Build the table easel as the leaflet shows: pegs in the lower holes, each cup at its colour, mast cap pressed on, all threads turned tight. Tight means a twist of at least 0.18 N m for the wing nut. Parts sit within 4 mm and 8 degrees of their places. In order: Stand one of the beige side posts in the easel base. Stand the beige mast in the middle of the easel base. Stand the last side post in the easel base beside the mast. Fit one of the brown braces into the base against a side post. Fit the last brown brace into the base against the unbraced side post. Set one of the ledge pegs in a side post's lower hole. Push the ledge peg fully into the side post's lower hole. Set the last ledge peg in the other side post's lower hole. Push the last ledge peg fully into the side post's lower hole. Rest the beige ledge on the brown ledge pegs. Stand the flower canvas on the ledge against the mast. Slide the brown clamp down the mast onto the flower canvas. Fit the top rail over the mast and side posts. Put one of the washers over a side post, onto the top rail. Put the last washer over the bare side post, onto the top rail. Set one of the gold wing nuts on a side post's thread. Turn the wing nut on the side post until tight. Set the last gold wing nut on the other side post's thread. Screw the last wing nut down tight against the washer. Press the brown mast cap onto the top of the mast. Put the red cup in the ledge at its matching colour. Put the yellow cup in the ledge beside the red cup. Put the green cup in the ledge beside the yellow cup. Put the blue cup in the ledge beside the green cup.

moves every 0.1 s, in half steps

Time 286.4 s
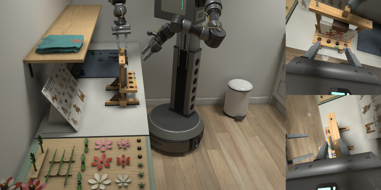C531 R472651647510588453401509496029e453592739 L502666647433574496490495599082e606629636

R518464501481526455500
R517468502479528453500
R516472501482530453500
R510478500485532454500
R506484498485534454500
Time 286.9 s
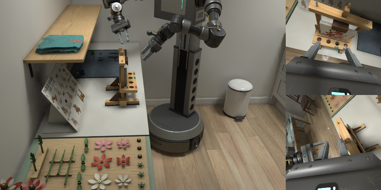C531 R476643648528570435415549516030e442605751 L502666647433574496490495599082e606629636

R502490499485536454500
R503490500486536455500
R501490502486536455500
R496492505485536456500
R492496513485534456500
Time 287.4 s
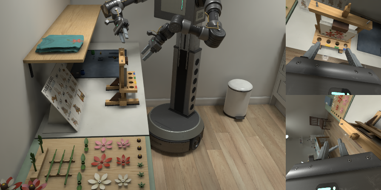C531 R476640648528551419446579530030e439624762 L502666647433574496490495599082e606629636

R485502526485534456500
R475510544485534456500
R468518560482536456500
R458524574480536457500
R453530583480536457500
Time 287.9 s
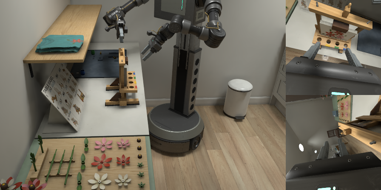C531 R469643660514526404496596526030e441646784 L502666647433574496490495599082e606629636

R450530586480536460500
R449536589480536460500
R445536590480538460500
R442538589483540461500
R437544593483542461500
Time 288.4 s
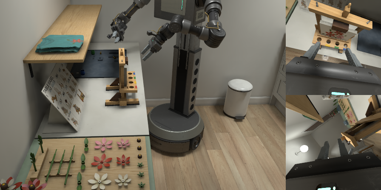C531 R455652684487509401537593504030e452665813 L502666647433574496490495599082e606629636

R436544594484542462500
R435546592485542464500
R433546594485544464500
R433548596485544464500e565528556
R434550598485546464500e560522550
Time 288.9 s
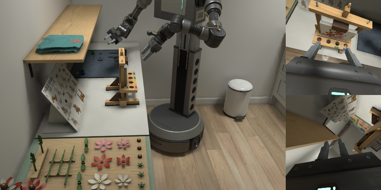C531 R437664709453507412562573472030e469674833 L502666647433574496490495599082e606630636

R435550597487544462500e559518541
R437552598487544462500e557516535
R435552600487544462500e549512528
R437552598488544464500e540510523
R438552597488544464500e532506519
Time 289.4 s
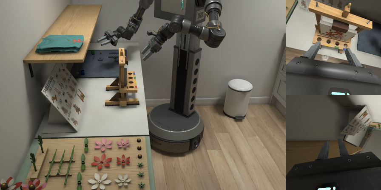C531 R421677735426518435565545439030e481677843 L502666647433574496490495599082e606630636

R438554597487544462500
R438554600487544462500
R441554600487544462500
R441554600487546462500
R444552595487544462500
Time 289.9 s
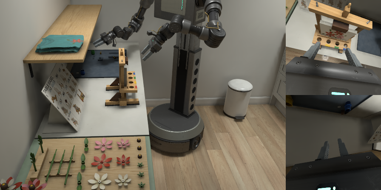C531 R405691762416538463546516413030e484675849 L502666647433574496490496599082e606629636

R447552593487544462500
R451548585487544462500
R456544574487542462500
R460540563487542462500
R464538555487544462500
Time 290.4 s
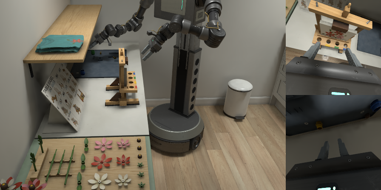C531 R393703783423563488510494401030e484675849 L502666647433574496490496599082e606629636

R468536550484544462500
R471536545485542464500
R473536541487542462500
R471534542487544462500
R473534541487544462500
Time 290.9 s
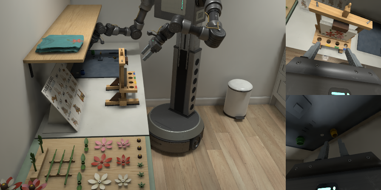C531 R385713795448585504467484407030e483683822 L502666647433574496490496599082e606629636

R473532541487542462500
R473530538487542462500
R473528538487544462500
R473528538485544464500
R474528535486540465500
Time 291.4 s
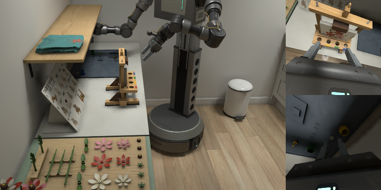C531 R378721805482598505430491430030e464675810 L502666647433574496490496599082e606629636

R479522529490534470500
R486514521493524480500
R494508512496514488500
hold
R500498500500502500500
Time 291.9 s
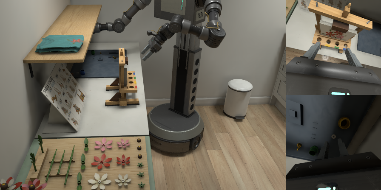C531 R374725810500600500417500445030e452665809 L502666647433574496490496599082e606629636

R500500500
R498500501500500500500
hold
hold
R501506502
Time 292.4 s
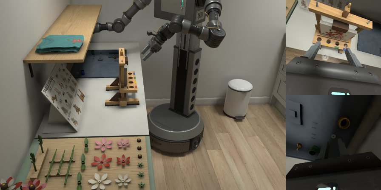C531 R374725810500600500417500445030e452665809 L502666647433574496490496599082e606629636

R501512502
R500522500
R499530498
R500538500
R500540500
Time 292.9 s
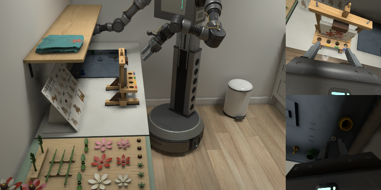C531 R374732810500600500417500445030e451664809 L502666647433574496490496599082e606629636

R499532498
R499520498
hold
hold
hold
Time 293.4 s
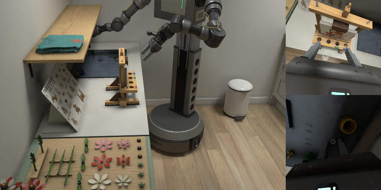C531 R374737810500600500417500445030e450662809 L502666647433574496490496599082e606629636

hold
hold
R500502500
R500504500
R500504500
R500504500
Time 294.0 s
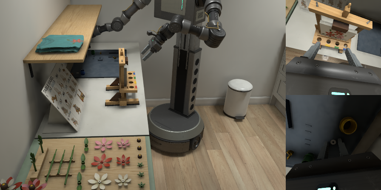C531 R374737810500600500417500445030e449662809 L502666647433574496490496599082e606629636

R500504500
R500506500
R500508500
R500500500
hold
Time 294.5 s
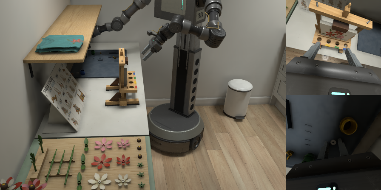C531 R374738810500600500417500445030e449662809 L502666647433574496490495599082e606629636

hold
hold
hold
hold
R500500500500500500497
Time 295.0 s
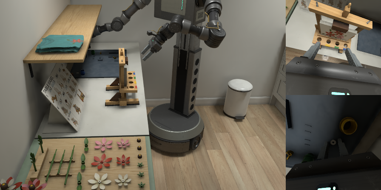C531 R374738810500600500417500445030e449662809 L502666647433574496490496599082e606629636

R500500500500500500496
hold
R501500502500500500497
hold
R500500500500500500497
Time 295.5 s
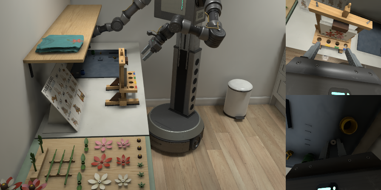C531 R374738810500600500417500445020e449662809 L502666647433574496490496599082e606629636

hold
R500500500500500500497
hold
R500500500500500500497
hold
hold
R500500500500500500496
R500500500500500500509
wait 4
R502492499 L508500494
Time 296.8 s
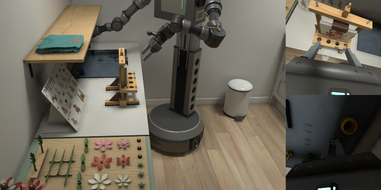C531 R374738810500600500417500445017e449662809 L502666647433574496490496599082e606629636

R502482499 L519502488
R503466500 L539504475
R502450499500498500500 L555506463498502501500
R500440490504492505500 L568508454
R497438477507482510500 L571510454498502501500
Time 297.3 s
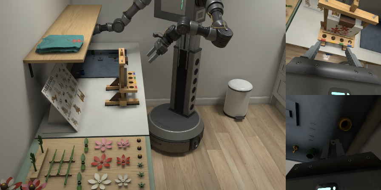C531 R374728809498600501418499443017e452665809 L513667640433574496491496599082e619629636

R502452456511468517500 L557506462
R506466438513456523500 L536504475
R510480427511450527500 L516502488
R510484424508448527500
R514486422507448525500
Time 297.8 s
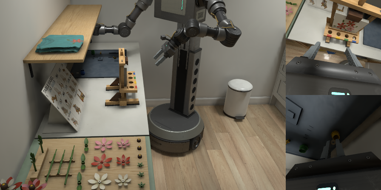C531 R376719793476597506446492416017e464674807 L521668634432574497491497600082e628628636

R514486419508448527500
R514486419506448528500
R517484419505448526500
R518482421505450526500
R523482417506450528500
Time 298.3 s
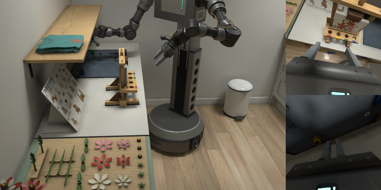C531 R380714772453588495493491401017e474680809 L521668634432574496491497600082e628628636

R532478420502450529500
R545470421499450531500e536516531
R562462423496452531500e542516539
R574458426491452532500e544514545
R586454425489452531500
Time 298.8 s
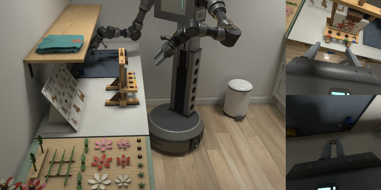C531 R393706751438572470539495408017e483684818 L521668634432574496491497600082e628628636

R594450426487454532500
R598446428485456534500
R603446427483454533500
R603446427484454532500
R604446429485454534500
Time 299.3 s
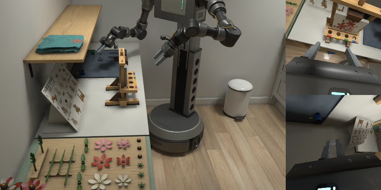C531 R419692731439547436573502432017e495686828 L521668634432574496491497600082e628628636

R604446429485454534500
R605448430485454534500
R605448430484454532500
R608448431484454532500
R609446432487454532500
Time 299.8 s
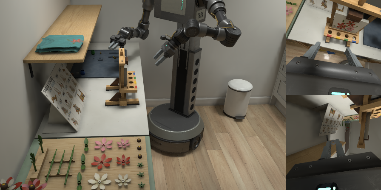C531 R447678712461521410592521466017e499686830 L521668634432574496491497600082e628628636

R609448432487454532500
R610448434485454534500
R609450435485454534500
R610450437487454532500
R610450437487452532500
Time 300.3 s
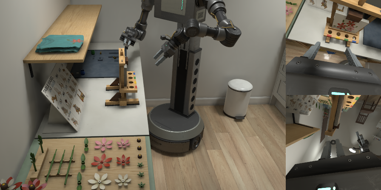C531 R474666697493504400590544496017e492686822 L521668634432574496491497600082e628628636

R610450437487452532500
R612452435485454534500e455488411
R611452438485454534500e461484402
R611452441488454534500
R605456443488454534500
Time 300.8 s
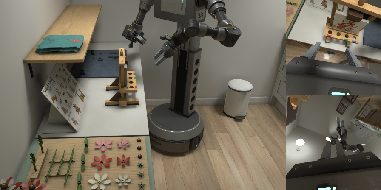C531 R503653680535496406568570522017e480682799 L521668634432574496491497600082e628628636

R599458445488454534500
R578466454489456536500
R555474463491456537500
R525484476492458539500
R499492488491460542500
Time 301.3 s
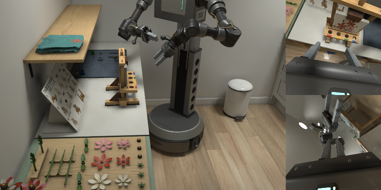C531 R525643668572506431525591534017e466666771 L521668634432574496491497600082e628628636

R474502499494462545500
R459506506494462545500
R450508508494462545500
R450510508494462545500
R450510508495462546500
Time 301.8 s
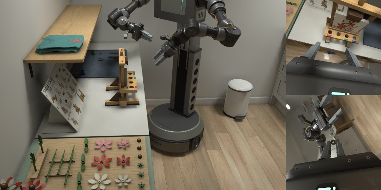C531 R516645669583531455481594530017e450639757 L521668634432574496491497600082e628628636

R449510509493462548500e465360457
R449510509492462546500e471348462
R444512510494464545500e488354464
R443510508494464545500e508362461
R445510507494464545500e527376462
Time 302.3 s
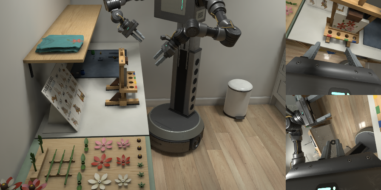C531 R501648671573566482435575508017e446602747 L521668634432574496491497600082e628628636

R444508505493462548500e541384459
R442510506493462548500e545402463
R441508505493462548500e549412468
R439508506494462545500e551426471
R439508506494464545500e547438477
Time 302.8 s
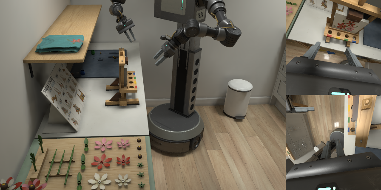C531 R486650673544590497412542477017e457577738 L521668634432574496491497600082e628628636

R438508504493464548500
R438506502492462546500
R441506502494462545500
R451508502495470536500
R463512501496478528500
